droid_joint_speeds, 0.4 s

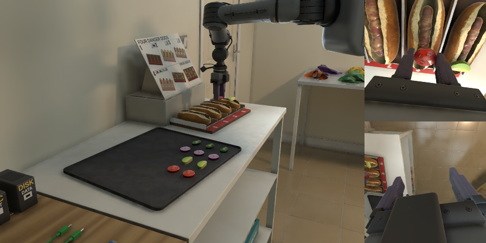R joints 160 26 -127 113 -68 56 -164, 391 -158 523, 0 0 -100, -50 -87 0, 94. L joints 84 50 -106 83 -69 -1 -19, 515 364 99, -1 0 -100, 62 -79 0, 43. Torso joints 638. Base. Camera -1037 1004 529, 91 -26 -32, -28 -96 0

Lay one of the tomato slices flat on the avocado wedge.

[-0.01, 0.00, 0.00, 0.01, 0.00, -0.01, 0.01, 0.00, -0.05, -0.58, 0.03, -0.68, -0.04, 0.15, -0.02, 0.56, 0.002, 0.000, 0.000, 0.000]
